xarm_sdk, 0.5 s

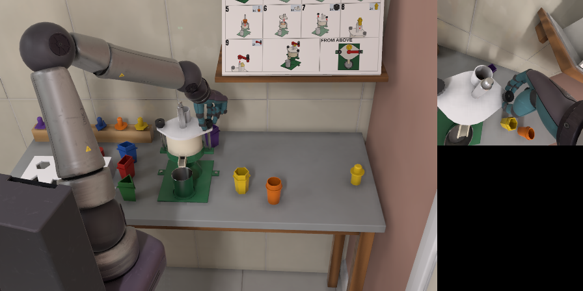R 555 -72 195, -2 0 -100, 98 -19 -2, 28, tips 15 25 124, 24 68 126, 6 68 125, -10 40 63, -21 39 58. Base. Camera -479 -457 952, 75 26 -61, 29 -96 -5
arm.set_servo_cartesian([555.0, -72.2, 194.8, -178.8, 0.1, 79.1])
arm.set_gripper_position(247)
arm.move_thumb(14.9, 25.0, 124.1)
arm.move_index(23.8, 67.5, 125.8)
arm.move_middle(6.0, 68.4, 125.4)
arm.move_ring(-9.5, 40.3, 63.3)
arm.move_little(-21.3, 39.2, 57.5)
base.move(0.0, 0.0, 0.0)

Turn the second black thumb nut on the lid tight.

arm.set_servo_cartesian([555.3, -72.0, 197.9, -179.6, 0.2, 59.0])
arm.set_gripper_position(55)
arm.move_thumb(15.8, 38.9, 121.5)
arm.move_index(22.8, 57.7, 123.9)
arm.move_middle(6.3, 60.4, 123.3)
arm.move_ring(-9.5, 40.5, 64.1)
arm.move_little(-20.5, 38.8, 56.3)
base.move(-0.1, 0.0, 0.0)
